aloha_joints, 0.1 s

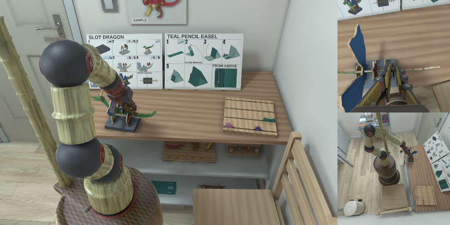R joints -37 -35 46 123 -29 21 40, 388 209 861, 47 13 -87, 37 -93 5, 12. Torso joints 37. Base. Camera -315 -550 1691, 60 47 -65, 59 -81 -4
[-0.644, -0.607, 0.808, 2.141, -0.514, 0.360, 0.699, 0.09, 0.037, 0.000, 0.000, 0.000]

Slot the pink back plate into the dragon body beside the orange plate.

[-0.640, -0.605, 0.747, 2.150, -0.460, 0.407, 0.643, 0.09, 0.037, 0.000, 0.000, 0.000]
